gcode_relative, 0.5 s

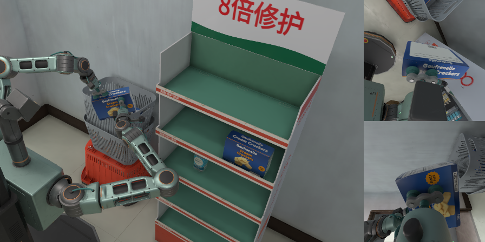R 581 -75 917, 77 64 0, 15 -17 -97, 0. L 540 21 952, 28 -30 -91, 58 -70 41, 40. Camera -457 -984 1991, 66 37 -65, 52 -85 5

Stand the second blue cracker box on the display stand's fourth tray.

T1 G91 G1 X0.0 Y-0.1 Z0.0
T2 G91 G1 X55.7 Y26.9 Z-23.1 A-0.6 B2.1 C12.5 S40.0
